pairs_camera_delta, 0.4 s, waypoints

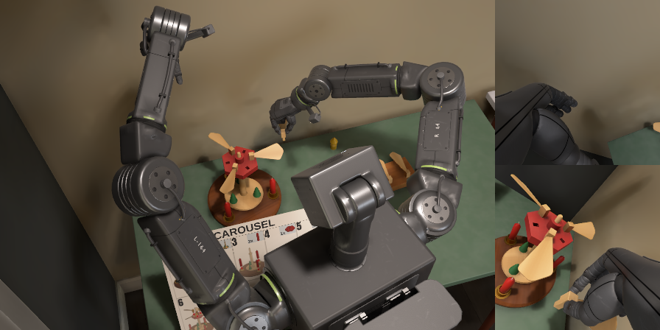R 95 -94 1563, 8 59 80, -99 -6 13, 2, tips 12 28 104, 15 47 106, 6 38 52, -8 36 48, -18 35 43. L -167 -213 1227, 6 59 80, 48 69 -54, 81, tips 13 10 103, 18 -89 104, 3 -90 105, -11 -90 102, -24 -88 86. Base. Camera 1439, -6 -59 -80

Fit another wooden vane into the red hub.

R: position x=-105 y=+22 z=-41 rotation rx=+1.0 ry=+6.1 rz=+9.3 grip=-1 thumb thumb_x=+5 thumb_y=+18 thumb_z=-6 index index_x=+2 index_y=-19 index_z=-8 middle middle_x=+0 middle_y=+0 middle_z=+0 ring ring_x=+0 ring_y=+1 ring_z=-1 little little_x=+0 little_y=+0 little_z=+0 | L: position x=-1 y=+1 z=+0 rotation rx=+0.1 ry=+0.1 rz=+0.0 | base forward=+0 left=+0 turn_left=+0.0
